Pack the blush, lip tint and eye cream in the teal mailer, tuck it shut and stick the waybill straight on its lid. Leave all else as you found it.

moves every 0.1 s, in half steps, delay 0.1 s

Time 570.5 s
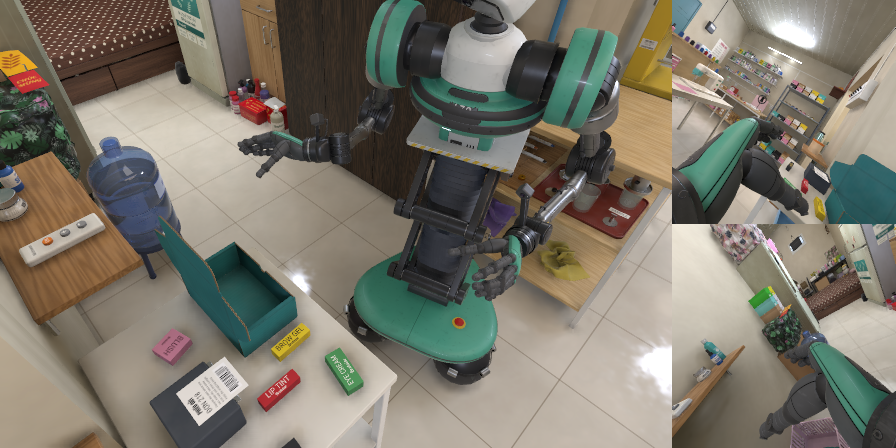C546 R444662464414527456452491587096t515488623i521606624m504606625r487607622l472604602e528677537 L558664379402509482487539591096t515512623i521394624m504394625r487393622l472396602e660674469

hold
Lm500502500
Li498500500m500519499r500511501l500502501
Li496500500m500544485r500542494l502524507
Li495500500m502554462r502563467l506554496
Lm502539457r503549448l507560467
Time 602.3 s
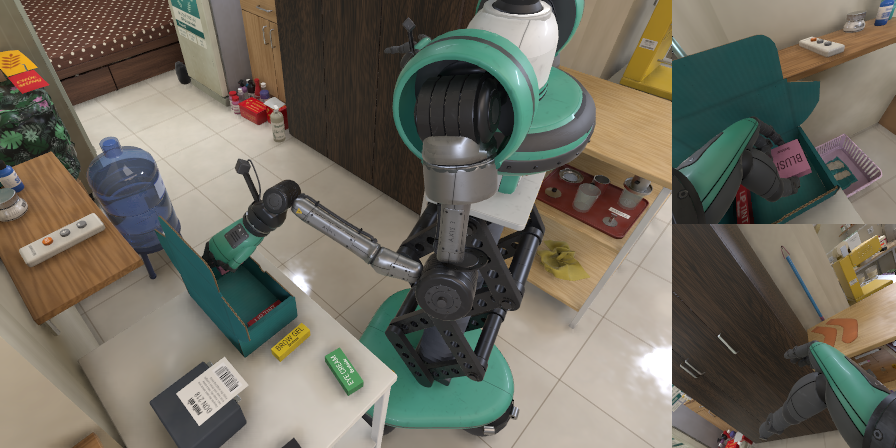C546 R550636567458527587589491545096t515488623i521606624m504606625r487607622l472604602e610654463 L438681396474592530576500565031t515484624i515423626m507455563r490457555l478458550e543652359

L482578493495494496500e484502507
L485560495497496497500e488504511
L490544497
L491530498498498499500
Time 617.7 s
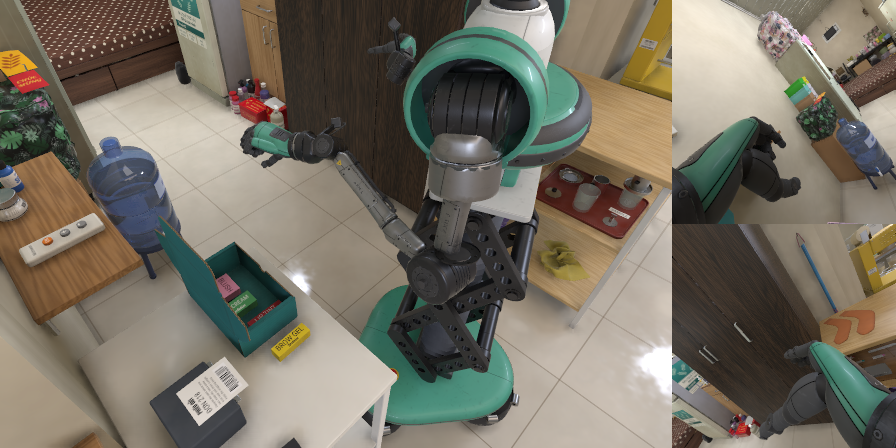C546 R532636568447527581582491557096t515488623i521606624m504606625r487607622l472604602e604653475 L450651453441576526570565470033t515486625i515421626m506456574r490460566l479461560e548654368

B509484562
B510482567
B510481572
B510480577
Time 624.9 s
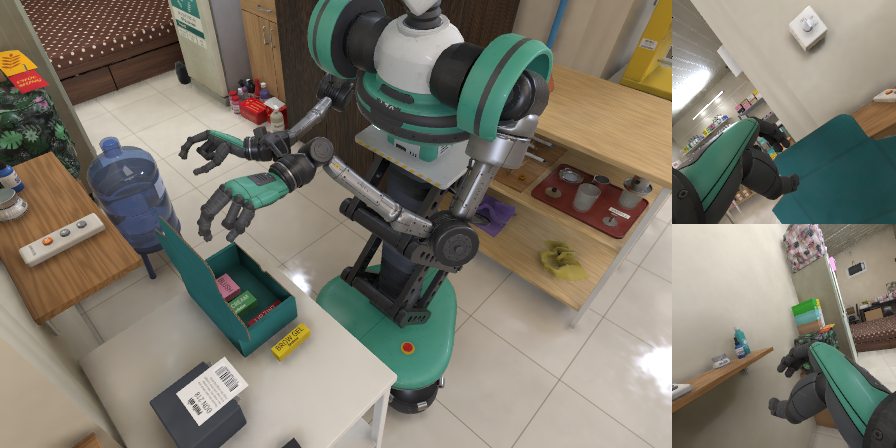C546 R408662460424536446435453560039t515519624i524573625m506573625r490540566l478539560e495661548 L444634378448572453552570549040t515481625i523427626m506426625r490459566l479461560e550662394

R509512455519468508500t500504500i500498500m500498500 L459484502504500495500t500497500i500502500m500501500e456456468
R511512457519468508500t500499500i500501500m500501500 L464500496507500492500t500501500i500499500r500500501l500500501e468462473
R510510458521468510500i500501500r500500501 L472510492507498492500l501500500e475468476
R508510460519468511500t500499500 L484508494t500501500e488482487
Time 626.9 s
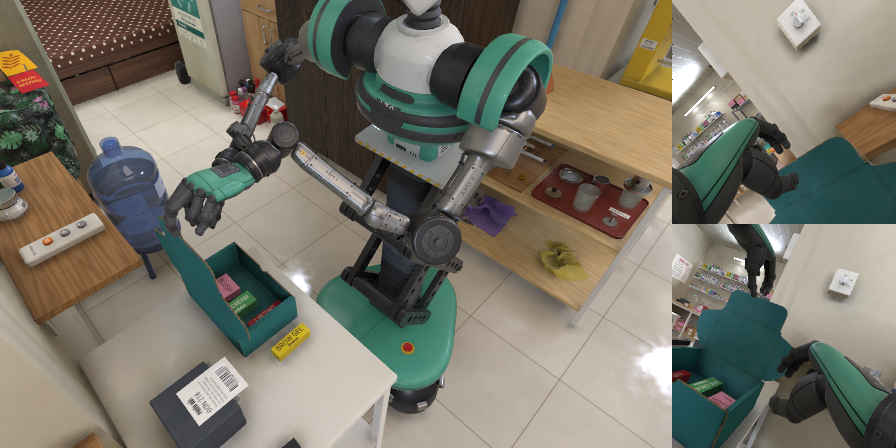C546 R423672419489568428465429439036t515521624i524572625m506572625r490540566l479539559e456640547 L434633377453577456556564553037t515479624i523428625m506427625r490460566l479461559e542653387

R514508478519468511500
R511514481521470510500
R510518482521472510500
R509520487522472511500
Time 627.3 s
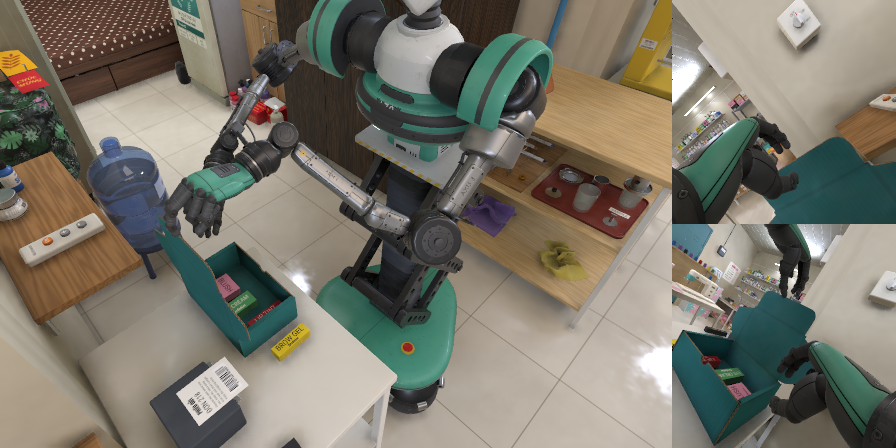C546 R426675415498578437486438423036t515521624i524572625m506572625r490540566l479539559e452640542 L434633377453577456556564553037t515479624i523428625m506427625r490460566l479461559e542653387

R508522491521474510500
R505518494518480507500
R503516497512486505500
R501508498506494502500
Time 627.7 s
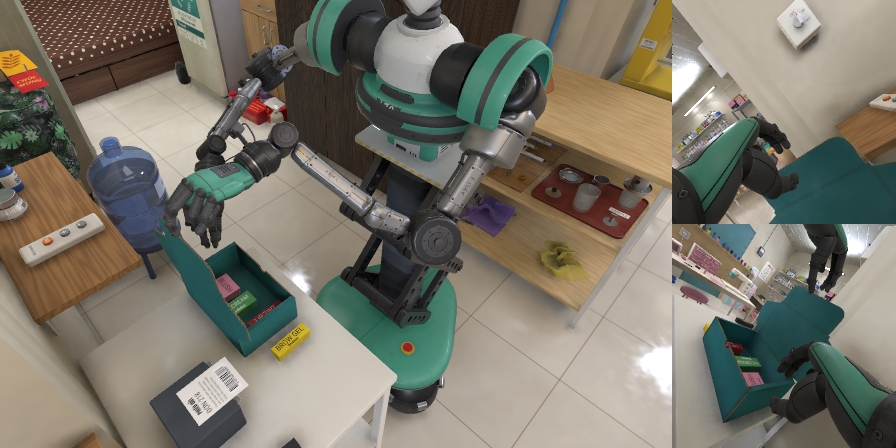C546 R427680413503586449503448414036t515521624i524572625m506572625r490540566l479539559e449641537 L434633377453577456556564553037t515479624i523428625m506427625r490460566l479461559e542653387

hold
hold
hold
R500510506 L498510496
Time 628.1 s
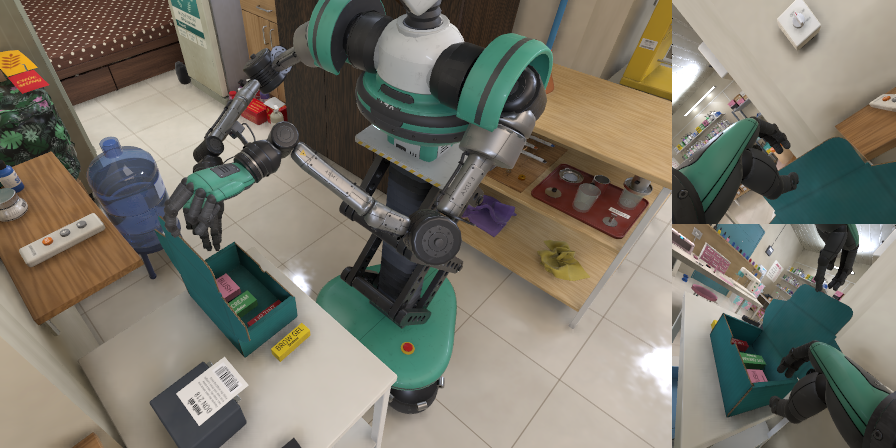C546 R427681413503586450505450414036t515521624i524572625m506572625r490540566l479539559e449641536 L434633377453577456556564553037t515479624i523428625m506427625r490460566l479461559e542653387

R501520508 L495520493
R502520507 L492524491
R502516504 L492524491
R502512501 L492522493
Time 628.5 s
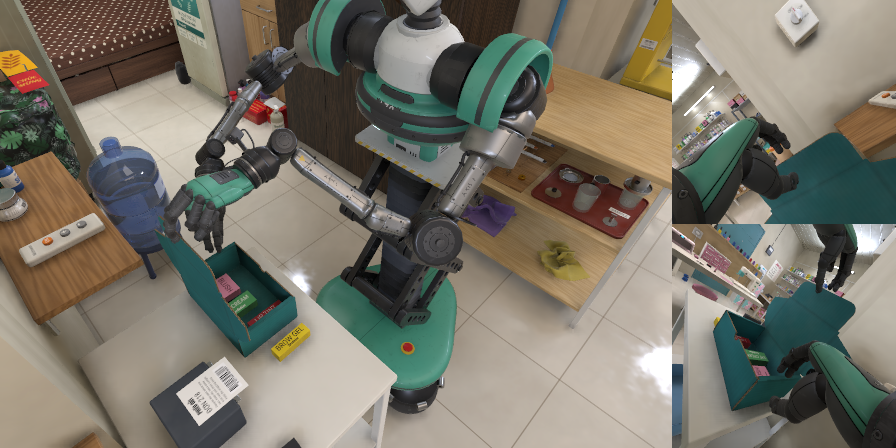C546 R427684415503586450505450414036t515521624i524572625m506572625r490540566l479539559e450642537 L433636376453577456556564553037t515479624i523428625m506427625r490460566l479461559e543653387

R500512500 L494520495
R500512500 L495510496
R502514501m500500501
R502514501
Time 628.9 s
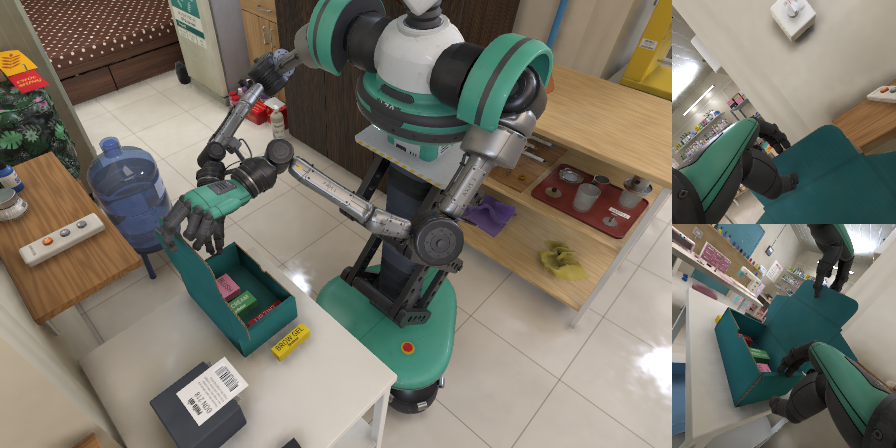C546 R427686415503586449505449414036t515521624i524572625m506573624r490540566l479539559e451643537 L432640375453577456556564553037t515479624i523428625m506427625r490460566l479461559e544654388

R500514500503498500500
Rm500498501 L498502499
hold
hold
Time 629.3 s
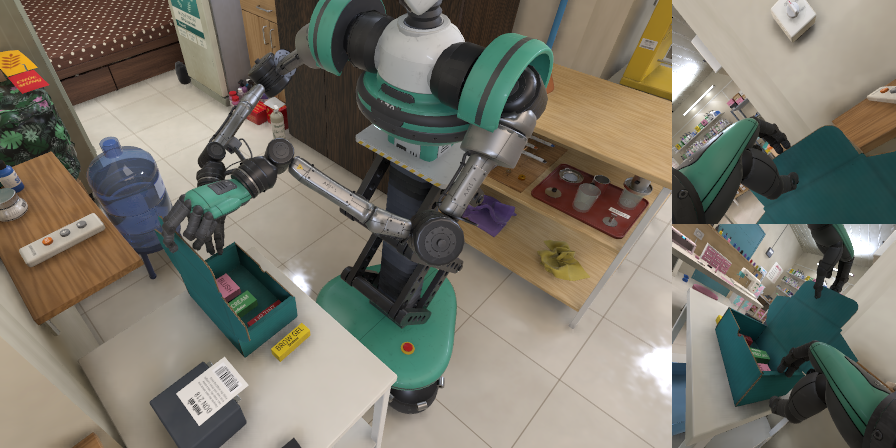C546 R427686415503586449505449414037t515521624i524573625m506574625r490540566l479539559e451644536 L432640375453577456556564553037t515479624i523428625m506427625r490460566l479461559e544654388

Rm500497501
L498500496
hold
Rm500497502 L498500496
hold
Rm500497502
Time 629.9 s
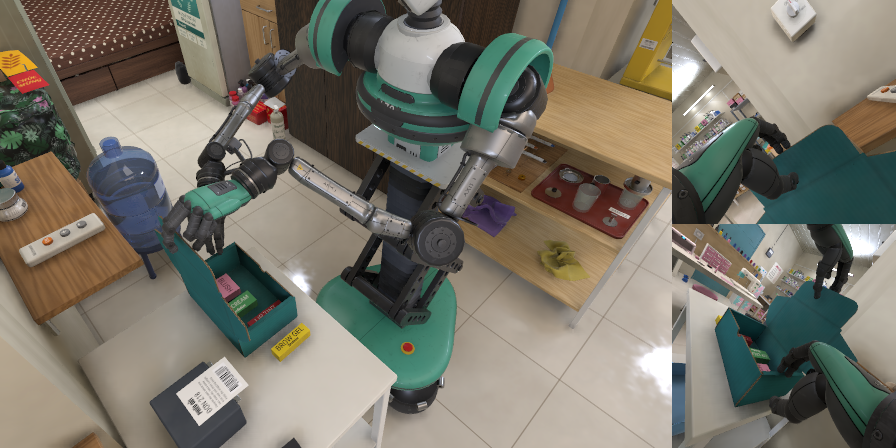C546 R427686415503586448505448415037t515521624i524572625m507573625r490540566l479539559e451644536 L432640375453577456556564553037t515479624i523428625m506427625r490460566l479461559e544654388

Rm500497501
L498502499t500495500i500504500m500505500
hold
L500502500t500495500i500504500m500505500
L502502501t500496500i500504500m500505500
